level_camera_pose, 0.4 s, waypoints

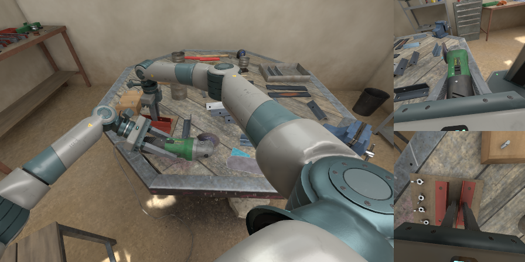R -203 570 669, 0 100 0, 19 0 98, 22. L -82 497 413, 86 51 -8, -9 0 -100, 60. Base. Head -39 44. Camera 602, 0 70 72, 100 0 0
R449643417500600500519500598022 L480624353586551492491500400060 B500500500 E500500

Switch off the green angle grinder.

R449625415500600500519500598022 L480623353586551492490500400050
